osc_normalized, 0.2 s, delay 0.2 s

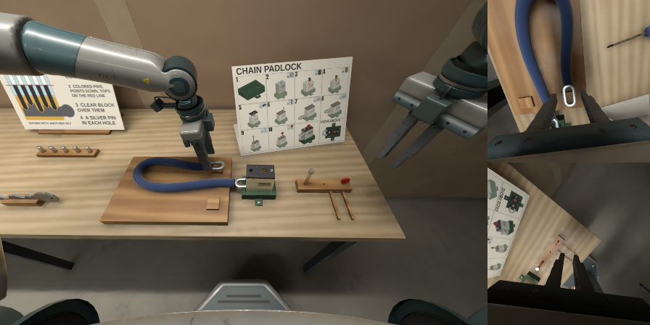R 410 -338 202, 0 0 -100, -87 -49 0, 22. L 517 110 76, 0 -9 -100, 100 0 0, 59. Base. Head 0 50. Camera 132 -1 519, 64 0 -77, 0 -100 0

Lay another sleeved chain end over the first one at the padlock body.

[0.000, 0.000, 0.000, 0.000, 0.000, 0.000, 0.66, 0.003, 0.004, -0.063, 0.000, 0.000, 0.000, 0.07, 0.000, 0.000, 0.000, 0.000, 0.000]
